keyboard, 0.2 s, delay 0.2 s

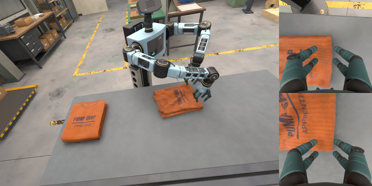R 342 759 629, -12 99 -2, 99 12 12, 40, tips 18 -28 131, 19 28 131, -19 28 131, -19 -28 131. L 320 758 814, -12 99 -2, 98 12 12, 41, tips 19 28 131, 19 -28 131, -19 -28 131, -19 29 131. Base. Camera 1635, -10 71 70, 99 13 0

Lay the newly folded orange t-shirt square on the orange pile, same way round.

R> f5 L> f6 s1 x1
